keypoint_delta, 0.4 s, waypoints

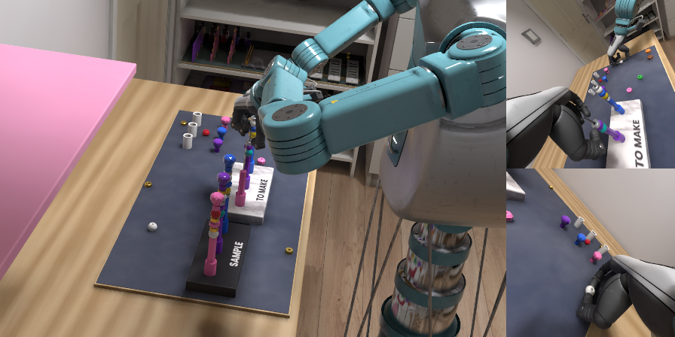R 103 934 1873, -3 100 0, -100 -3 -5, 4, tips 18 32 106, 19 59 108, 7 43 66. L 71 799 1532, -2 100 3, 54 4 -84, 16, tips 17 -25 106, 17 -68 107, 6 -43 74. Base. Camera 939, 5 49 87, 99 -10 0

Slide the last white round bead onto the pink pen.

R497460472495500501504500498t499502499i501496498m500501499 L458481493500500495499500504t500500500i500501500m500500500 B500500500
